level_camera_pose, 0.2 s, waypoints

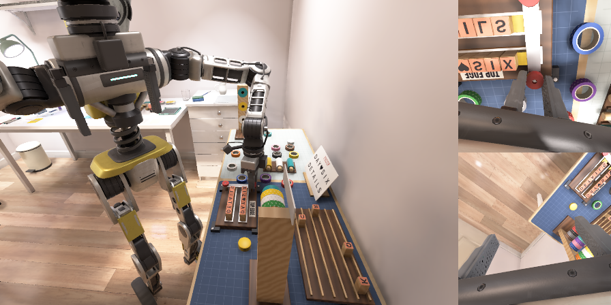R -186 116 336, 0 100 0, 70 0 71, 110. L 59 470 582, 0 100 0, 39 0 92, 23. Base. Camera 526, -3 51 86, 100 5 0
R454529334500600500570500571110 L515617395500600500539500592023 B500500500

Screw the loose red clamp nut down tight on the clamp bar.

L515617395500600500575500567000
